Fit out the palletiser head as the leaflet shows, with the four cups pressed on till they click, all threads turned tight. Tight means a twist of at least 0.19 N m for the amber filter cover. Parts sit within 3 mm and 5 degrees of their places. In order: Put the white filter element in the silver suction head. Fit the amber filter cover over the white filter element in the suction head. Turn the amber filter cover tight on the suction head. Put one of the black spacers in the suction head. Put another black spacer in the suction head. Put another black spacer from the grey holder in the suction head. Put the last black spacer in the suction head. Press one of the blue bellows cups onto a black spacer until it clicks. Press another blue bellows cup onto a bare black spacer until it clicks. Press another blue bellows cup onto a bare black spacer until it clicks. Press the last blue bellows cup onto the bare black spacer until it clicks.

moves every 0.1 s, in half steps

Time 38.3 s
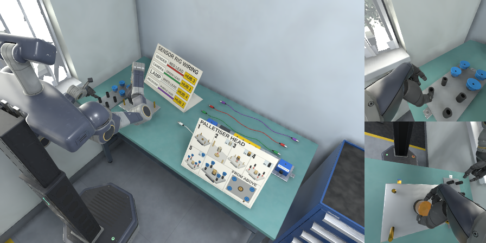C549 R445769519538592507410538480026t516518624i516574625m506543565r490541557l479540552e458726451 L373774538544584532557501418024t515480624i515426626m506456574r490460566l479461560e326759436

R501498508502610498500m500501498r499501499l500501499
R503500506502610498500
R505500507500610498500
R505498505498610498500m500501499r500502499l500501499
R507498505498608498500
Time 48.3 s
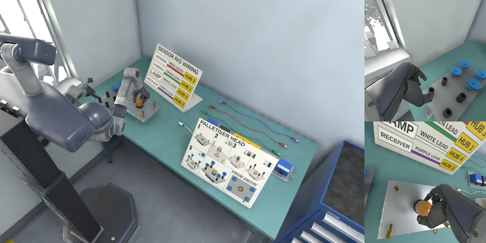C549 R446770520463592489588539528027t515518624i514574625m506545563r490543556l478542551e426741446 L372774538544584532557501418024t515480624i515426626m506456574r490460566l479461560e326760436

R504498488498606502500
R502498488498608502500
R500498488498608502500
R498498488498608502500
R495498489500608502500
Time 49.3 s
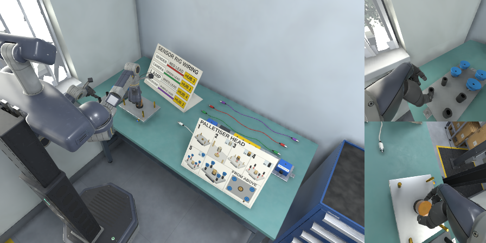C549 R446770519498592538506538408027t515518624i515575625m506545563r490543556l478542551e414728456 L372774538544584532557501418024t515480624i515426626m506456574r490460566l479461560e326759436

R499496496502512500500t500499500i500501500e489490505
R501498496t500497500i500502500
Rt500497500i500503500
Rt500495500i500506500m500499502r500499501l500499501
Rm500499505r500499502
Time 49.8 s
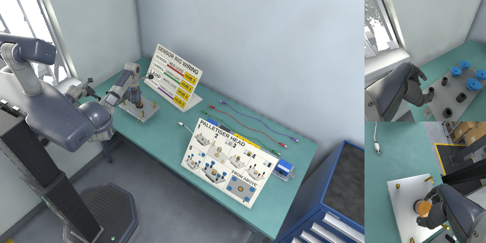C549 R446770518499592539503539408035t514513625i515580625m506545563r490542556l478541551e412727456 L372774538544584532557501418024t515480624i515426626m506456574r490460566l479461560e326759436

R500498498500490500500t500498500i500503500m500499506r500498506l500499504
R504500499500464500500m500500506r500499504l500499504e492500499
R506500499502436500500m500500506l501499506
R506498499502412500500m500500505r500498503
R508500501500398500500m500499504r500498503l501499504
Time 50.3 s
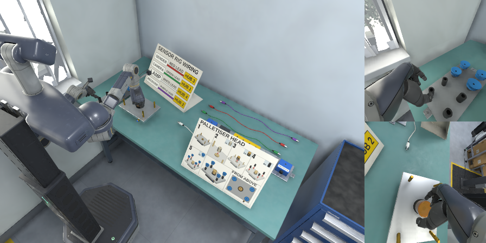C549 R446770519478592533551539424036t514512625i515582625m506544573r490540562l479540558e412730454 L372774538544584532557501418024t515480624i515426626m506456574r490460566l479461560e326760436

R508500503500392500500r500499503l500500502
R505500505500392500500r500500502
R503498505500392500500l500500501
R501498504500392500500r500501502
R499498506500392500500e516514488
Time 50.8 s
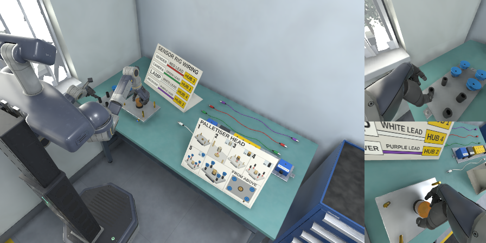C549 R446770519461592498592539505036t514512625i515582625m506543574r490540565l478539560e417737449 L372774538544584532557501418024t515480624i515426626m506456574r490460566l479461560e326760436

R497500506500392500500
R497498506502394500500
R495500503500394500500
R495498503500392500500
R494500501500392500500
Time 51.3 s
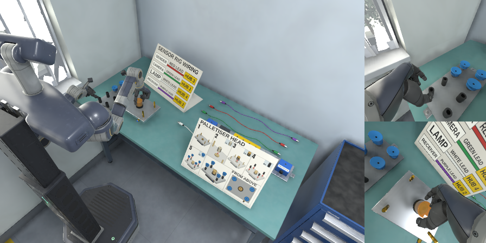C549 R446770520482592465543540581036t514512625i515582625m506543574r490540566l478539560e423740447 L372774538544584532557501418024t515480624i515426626m506456574r490460566l479461560e326759436

R492500499502392500500
R492498497502392502500
R492498497500394500500
R493498495500394500500
R493498493500392502500
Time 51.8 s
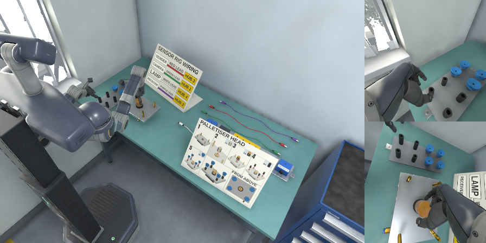C549 R445770520520592466453540579036t514512625i515582625m506543574r490540566l478539560e430738449 L372774538544584532557501418024t515480624i515426626m506456574r490460566l479461560e326759436

R493498491500392502500
R495498491502394500500
R497500490502394500500
R499500490500392500500
R499500490500392500500
